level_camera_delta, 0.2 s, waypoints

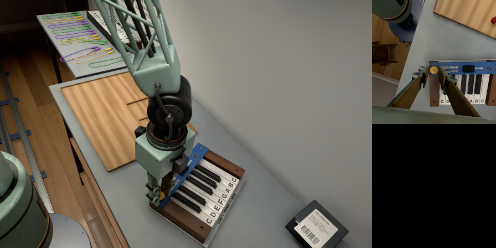R 10 643 381, 0 100 0, 66 0 75, 32. Base. Camera 732, 9 69 72, 99 -13 0

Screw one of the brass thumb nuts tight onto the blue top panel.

R500500500500530500488 B500500500
